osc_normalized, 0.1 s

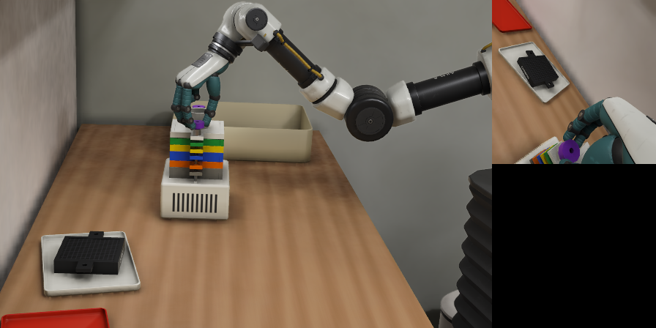R 668 -317 208, 0 -1 -100, 96 29 -1, 19, tips 15 29 124, 24 63 126, 7 64 126, -10 41 57, -21 41 52. Base. Camera 948 1258 623, -23 -93 -30, -97 22 5

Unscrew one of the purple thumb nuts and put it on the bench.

[0.000, 0.000, 0.000, 0.000, -0.002, 0.258, 0.91, 0.001, -0.021, 0.007, 0.005, 0.011, 0.006, -0.004, 0.013, 0.006, -0.001, 0.009, -0.008, 0.000, 0.000, 0.000, 0.000, 0.000, 0.000]
